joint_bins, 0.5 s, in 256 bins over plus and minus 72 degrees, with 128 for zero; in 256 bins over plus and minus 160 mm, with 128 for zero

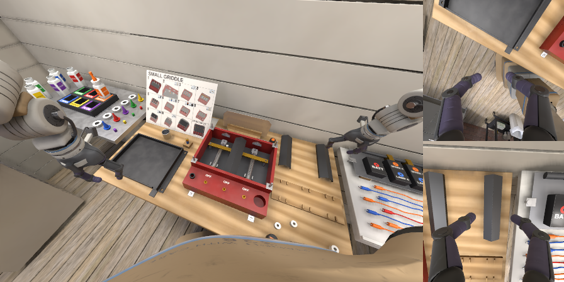R joints 106 77 -125 79 -59 -1 -146, 369 -626 954, 22 -13 -97, -51 -86 0, 65, tips 0 -41 146, 0 40 147. L joints 126 38 -126 125 -64 15 -97, 326 270 1054, 0 0 -100, 0 -100 0, 44, tips 0 31 146, 0 -30 147. Torso joints 592. Base. Camera 92 -14 1456, 63 -10 -77, -15 -99 0

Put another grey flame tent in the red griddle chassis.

108 122 126 120 148 131 131 133 128 128 128 128 128 128 128 128 128 128 128 128 128 90 128 128 128 128 128 128 128 128 128 128
